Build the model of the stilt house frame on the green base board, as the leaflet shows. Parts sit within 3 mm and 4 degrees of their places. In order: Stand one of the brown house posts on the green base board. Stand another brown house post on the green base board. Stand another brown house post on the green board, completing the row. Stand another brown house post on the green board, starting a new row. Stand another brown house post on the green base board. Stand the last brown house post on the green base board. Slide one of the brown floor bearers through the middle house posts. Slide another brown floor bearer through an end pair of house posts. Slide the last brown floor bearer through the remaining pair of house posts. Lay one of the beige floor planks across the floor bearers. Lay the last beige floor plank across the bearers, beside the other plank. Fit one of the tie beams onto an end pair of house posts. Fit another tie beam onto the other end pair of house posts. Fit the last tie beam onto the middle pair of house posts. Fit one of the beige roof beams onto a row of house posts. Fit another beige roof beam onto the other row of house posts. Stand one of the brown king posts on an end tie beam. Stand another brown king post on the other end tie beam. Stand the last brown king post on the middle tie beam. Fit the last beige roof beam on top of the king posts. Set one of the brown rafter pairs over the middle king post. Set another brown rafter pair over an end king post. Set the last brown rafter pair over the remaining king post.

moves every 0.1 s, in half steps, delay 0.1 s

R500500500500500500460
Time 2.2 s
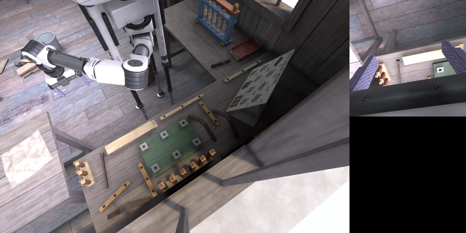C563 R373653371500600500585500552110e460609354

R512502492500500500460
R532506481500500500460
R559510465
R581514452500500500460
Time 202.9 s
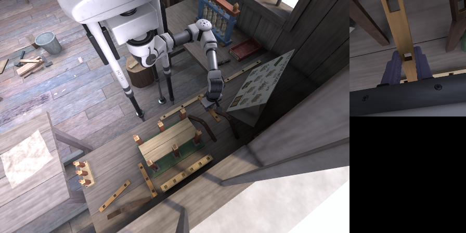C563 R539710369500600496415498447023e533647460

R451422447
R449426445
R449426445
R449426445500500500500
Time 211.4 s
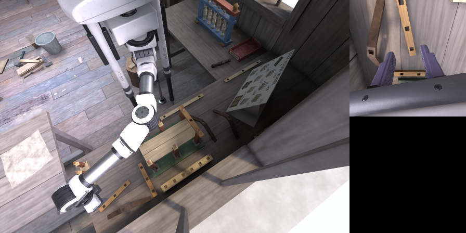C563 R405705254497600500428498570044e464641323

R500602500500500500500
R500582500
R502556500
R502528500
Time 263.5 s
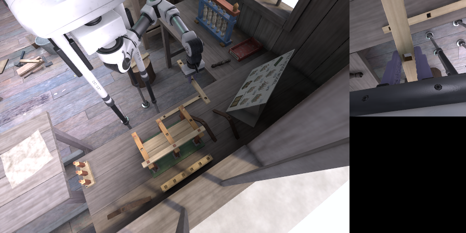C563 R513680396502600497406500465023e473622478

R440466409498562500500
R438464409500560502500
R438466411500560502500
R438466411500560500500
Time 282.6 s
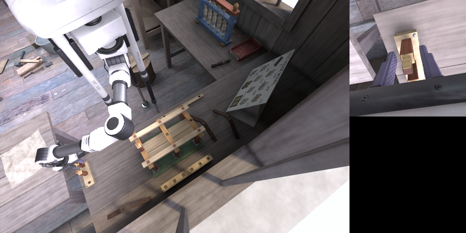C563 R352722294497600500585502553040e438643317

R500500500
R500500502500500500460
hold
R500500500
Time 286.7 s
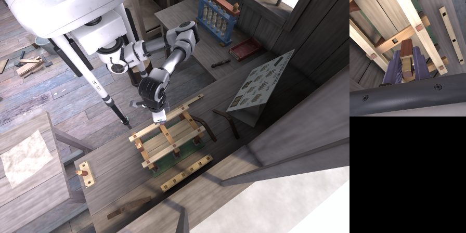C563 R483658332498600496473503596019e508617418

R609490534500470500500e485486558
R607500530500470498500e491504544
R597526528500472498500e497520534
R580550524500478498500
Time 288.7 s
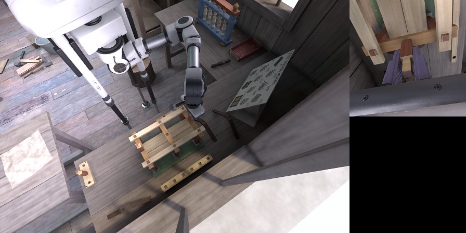C563 R511674340499600497448503585019e507624431

R498508500
R498506500
R500502500
hold
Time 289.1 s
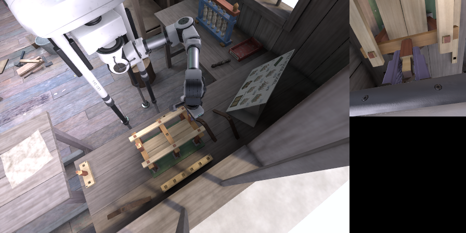C563 R511675340499600496448503585019e507625431

hold
R500500500500500500517
hold
hold
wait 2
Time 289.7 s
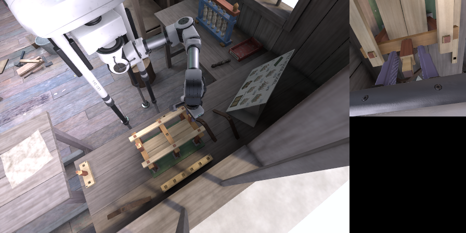C563 R511675340499600496448503585036e507625431

hold
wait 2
R500476500
R500448500
R498418500
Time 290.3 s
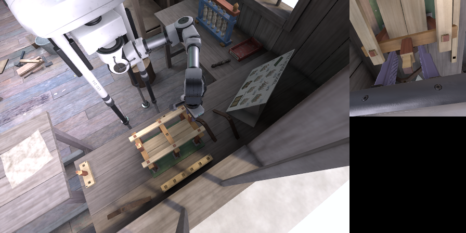C563 R511668340499600496448503585036e507623431

R492406498500502500504
R462420487500510500500
R430450475500520500500
R409486464500528500500
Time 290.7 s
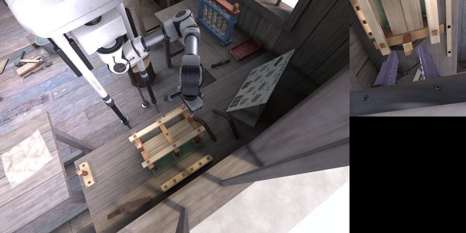C563 R504654338499600496454503589040e506615428

R401512460500530500500
R397526460500532500500
R397528460500532500500
R397526460500530500500
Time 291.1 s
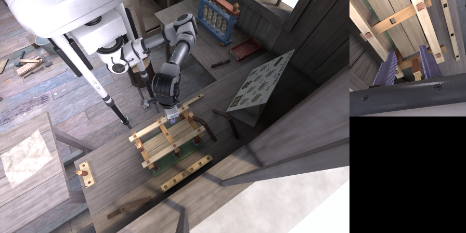C563 R483658330499600496475503597040e508614416

R397526460500530502500
R397526460500530502500
R397526460500532500500
R397526460500532500500
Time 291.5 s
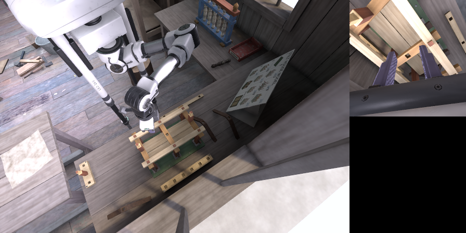C563 R461663321499600497497503600040e508614399

R397524460500532500500
R399524458500530500500
R399524458498530500500
R399526458498530502500
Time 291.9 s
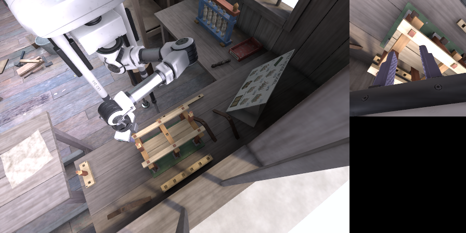C563 R436669312498600497522503598040e503614378

R397526458500530502500
R397526458500532500500
R397524458498532500500
R397524460498532500500
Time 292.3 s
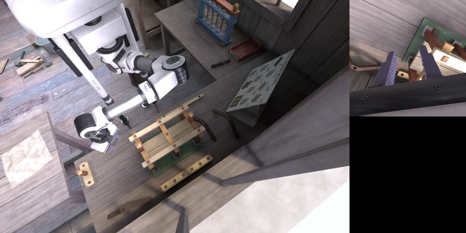C563 R417674305498600498541503591040e493615356

R397524460500530500500
R397526458500530500500
R397524458500530502500
R397524458500532502500
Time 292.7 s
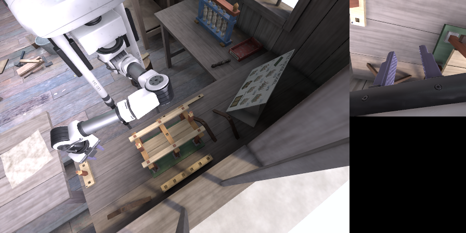C563 R395679296497600499560502580040e477618338

R397524458498532500500
R395526458498530500500
R397528460500530502500
R403540462500528502500
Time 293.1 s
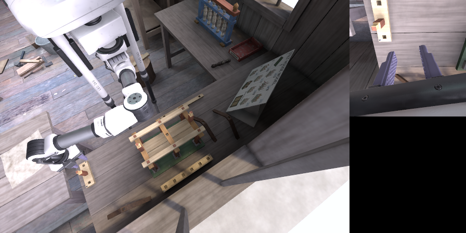C563 R374685288497600500576502565040e457623325

R415558466500526500500
R436576475498520500500
R458588483498512502500
R480578492498506502500
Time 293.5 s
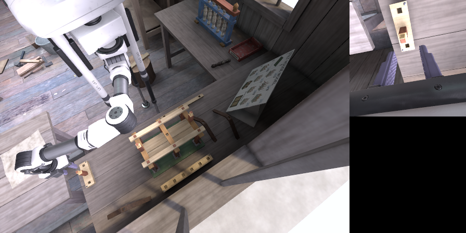C563 R359702283497600500585502553040e443632319

R494558496
R500530500
R502512500
R500500500500500500500
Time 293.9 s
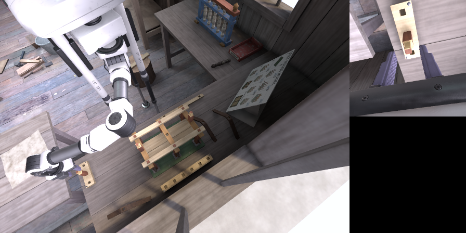C563 R359708283497600499585503552040e442636318

R500500500
R500502500
R502520498
R502538498
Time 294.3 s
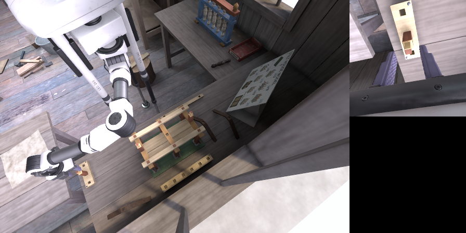C563 R359709283497600499585503552040e442637318

R500554500
R500560500
R500550500
R502536500
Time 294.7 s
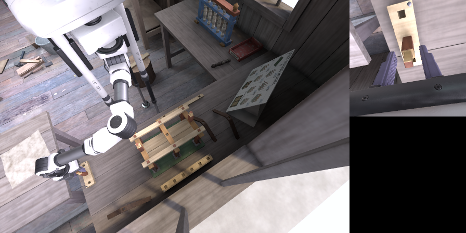C563 R359720283497600500585502552040e441642318

R500518500
hold
hold
R500500500500500500460
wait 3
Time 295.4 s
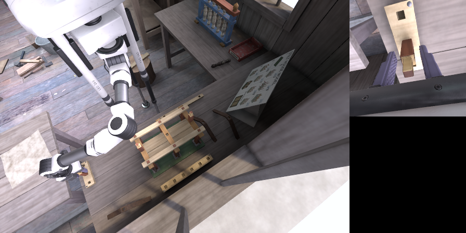C563 R359722283497600499585503552040e441643318

hold
hold
hold
hold
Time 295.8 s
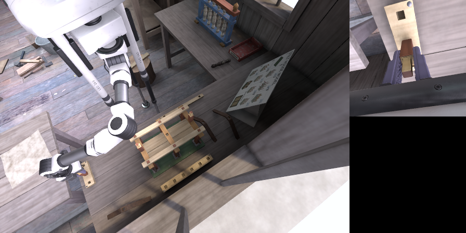C563 R359722283497600499585503552019e441643318

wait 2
R500476500
R502450502
R504420502
R510404504
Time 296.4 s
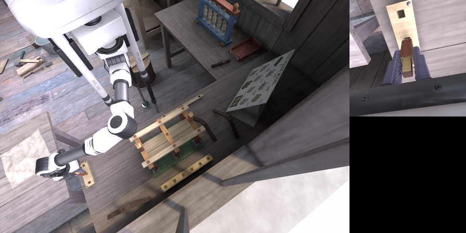C563 R359713283497600499585503552019e443639318

R528398509
R548404515
R568420523
R583436530
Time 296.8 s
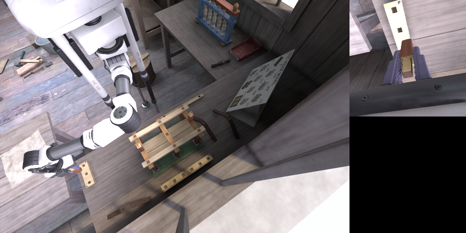C563 R368693285497600499585503552019e452628322

R593450532
R597456532
R599460534502500498500
R601460534
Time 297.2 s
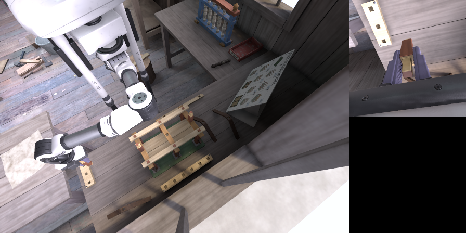C563 R391682293497600498585503552019e471622332

R599460534
R599460534
R599460534
R599460534
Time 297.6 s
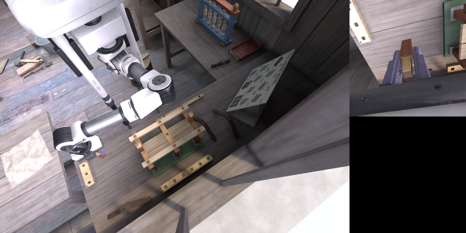C563 R409675299497600498585503552019e487618347

R599460534
R597460534
R597460534
R597460532
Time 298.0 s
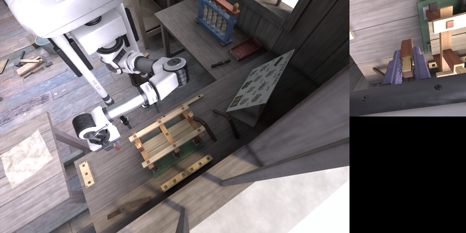C563 R430666306498600497585503552019e499616365

R599458532502500500500
R597458532
R597460532
R597460532
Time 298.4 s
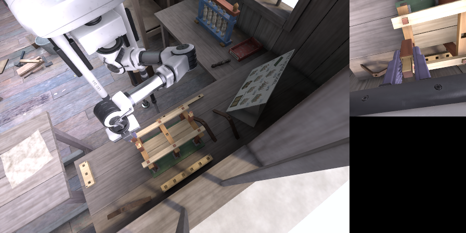C563 R450658312498600497585503552019e506617383

R599460534e510474590
R599464534500500500500e504470588
R597488532e507496578
R589518530
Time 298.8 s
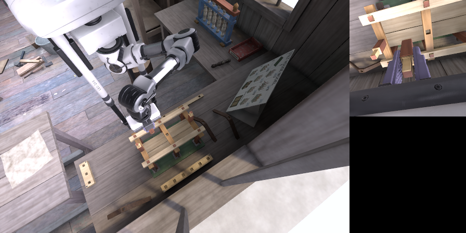C563 R471651319498600496585503552019e508614400

R566558519
R536582509
R512580502
R502558500
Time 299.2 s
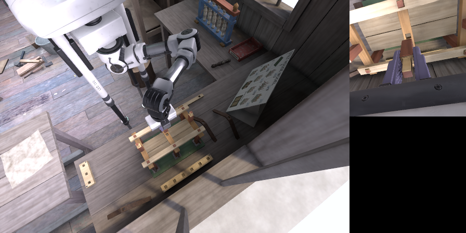C563 R481667322499600496585503552019e511623407

R500530500
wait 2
R498500500
hold
R500504498
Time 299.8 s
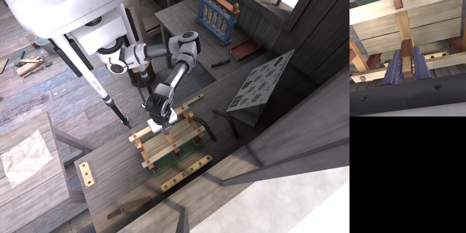C563 R481669322499600496585503552019e511625407

R502508498
R502510498
R500510500
R500510500
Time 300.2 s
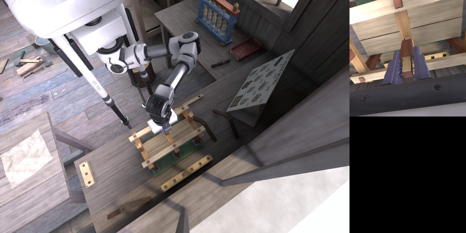C563 R481671321499600496585503552019e511626407

R500510500
R500510500
R500510500
R500510500
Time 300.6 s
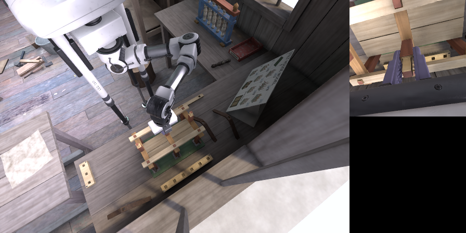C563 R481673321499600496585503552019e511627407

R500510500
hold
R500502500
hold
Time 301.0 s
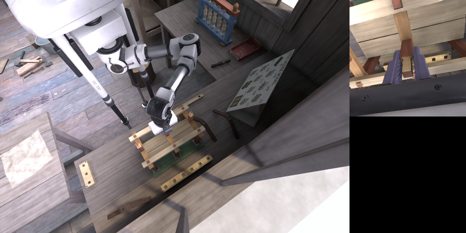C563 R481675321499600496585503552019e512628407

hold
R500502500500500500517
hold
hold
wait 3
